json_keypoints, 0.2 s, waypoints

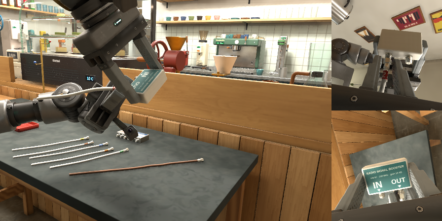R 490 -136 294, 51 -30 -81, -85 0 -53, 69. L 480 -91 278, -44 -78 45, 72 0 70, 21. Camera 130 -407 352, 82 52 -23, 54 -84 4
{"right": {"points": [428.9, -99.4, 390.9, 527.6, -135.4, 317.7, 452.0, -135.6, 270.3]}, "left": {"points": [533.2, 1.7, 224.3, 494.9, -91.6, 292.4, 465.8, -91.4, 264.2]}}

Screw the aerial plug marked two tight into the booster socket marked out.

{"right": {"points": [428.4, -99.3, 391.5, 523.0, -135.3, 315.9, 455.6, -135.5, 273.5]}, "left": {"points": [499.0, 1.0, 206.0, 499.3, -92.3, 284.1, 460.0, -92.1, 274.0]}}
